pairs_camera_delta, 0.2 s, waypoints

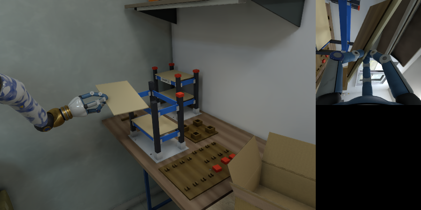R -230 -34 956, 84 -40 37, -5 -73 -69, 5, tips 0 -20 142, 5 -4 146, -5 -4 146. Base. Camera 649, -7 -92 -40

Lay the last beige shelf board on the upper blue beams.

position x=+29 y=-6 z=+18 rotation rx=+0.5 ry=-0.1 rz=-1.2 grip=+27 thumb thumb_x=+0 thumb_y=+18 thumb_z=-9 index index_x=-35 index_y=-13 index_z=-32 middle middle_x=+36 middle_y=-14 middle_z=-32 | base forward=+0 left=+0 turn_left=+0.0
